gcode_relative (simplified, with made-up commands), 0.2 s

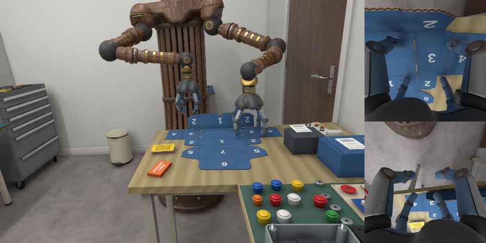R 475 75 89, 0 0 -100, 79 61 0, 76, tips 0 -48 179, 48 0 179, 0 47 179, -48 0 179. L 659 379 29, 0 0 -100, -68 73 0, 144, tips 0 82 179, 82 0 179, 0 -82 179, -82 0 179. Base. Camera 1779 181 440, -95 -11 -31, -9 99 -8

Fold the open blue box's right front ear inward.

T1 G91 G1 X9.9 Y-6.0 Z-9.9 A-0.1 B0.0 C0.5 S76.0
T2 G91 G1 X-6.5 Y0.1 Z-11.6 A0.0 B0.1 C0.4 S144.7
